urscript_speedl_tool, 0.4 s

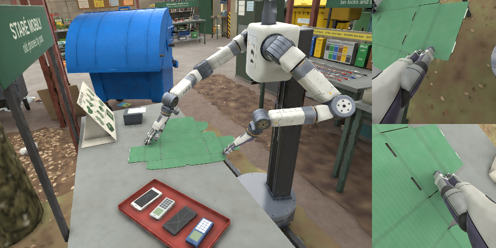R -164 688 1209, 18 98 10, -87 21 -45, 29, tips 55 104 74, 27 143 97, 6 153 102, -17 144 98, -40 120 88. L 248 687 1000, 16 98 -11, 83 -20 -52, 30, tips 56 -104 74, 27 -143 97, 6 -154 101, -17 -145 97, -39 -121 88. Base. Camera 1499, -3 45 89, 100 6 0

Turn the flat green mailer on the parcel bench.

speedl(in_tool([0.035, -0.004, -0.001, -0.01, -0.01, -0.03]), a=5) # right
rq_move(179) # right
set_thumb([0.000, 0.000, 0.000]) # right
set_index([0.000, 0.000, 0.000]) # right
set_middle([-0.003, 0.001, -0.001]) # right
set_ring([0.000, 0.000, 0.000]) # right
set_little([0.000, 0.000, 0.000]) # right
speedl(in_tool([0.082, -0.004, -0.002, 0.01, -0.03, 0.15]), a=5) # left
rq_move(176) # left
set_thumb([0.000, 0.000, 0.000]) # left
set_index([0.000, 0.000, 0.000]) # left
set_middle([-0.002, -0.001, -0.003]) # left
set_ring([0.000, 0.000, 0.000]) # left
set_little([0.000, 0.000, 0.000]) # left
set_base([0.000, 0.000, 0.000])
